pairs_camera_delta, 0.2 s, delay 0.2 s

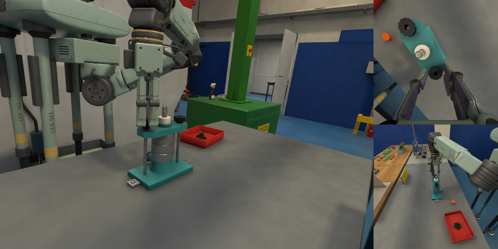R -90 -20 461, -7 96 26, 28 27 -92, 37. Base. Camera 273, 7 -96 -27

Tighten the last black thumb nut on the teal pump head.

position x=+0 y=+0 z=+0 rotation rx=+0.0 ry=+0.2 rz=+0.1 grip=-37 | base forward=+0 left=+0 turn_left=+0.0
